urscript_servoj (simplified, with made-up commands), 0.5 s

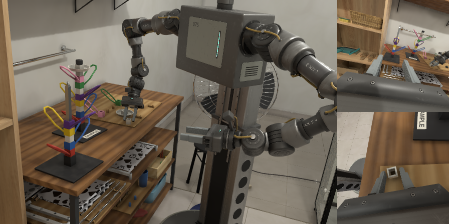R joints 26 83 -120 105 32 9 -138, 198 -451 33, 45 48 -75, 73 -68 0, 37. L joints 40 76 -103 128 32 14 -137, 379 236 267, 57 -82 -8, -82 -57 0, 54. Torso joints 828. Base. Camera 1026 981 703, -57 -75 -35, -81 58 8
right: servoj([0.4464, 1.4485, -2.0867, 1.8352, 0.5610, 0.1572, -2.4148])
right: rq_move(169)
left: servoj([0.6919, 1.3350, -1.8029, 2.2405, 0.5630, 0.2361, -2.3859])
left: rq_move(130)
set_torso([0.828])
set_base([0.000, 0.000, 0.0000])

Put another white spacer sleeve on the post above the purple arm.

right: servoj([0.4488, 1.4493, -2.0858, 1.8343, 0.5539, 0.1621, -2.4206])
right: rq_move(255)
set_base([0.000, 0.000, 0.0001])
